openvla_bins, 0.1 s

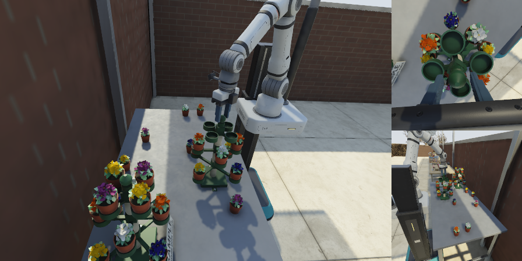R 108 -56 837, -8 83 55, 71 -35 62, 46. Base. Camera 1506, 7 -83 -55

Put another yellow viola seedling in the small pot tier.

125 122 124 128 128 128 108 128 128 128
